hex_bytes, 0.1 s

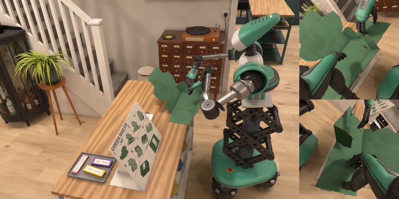R 299 1063 1811, -1 99 12, -51 10 -85, 55, tips 15 12 125, 21 82 125, 4 82 126, -13 83 121, -28 85 109. L 309 1002 1557, 16 98 -13, 77 -20 -60, 96, tips 15 28 114, 21 -122 114, 4 -122 115, -12 -123 111, -28 -118 92. Base. Camera 1884, -4 55 84, 100 6 0

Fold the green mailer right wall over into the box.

80080080080080080067F8008008008008008008008008008008008008008008008057D88DE7FB8097ED012800800800800800800800800800800800800800800800800800800
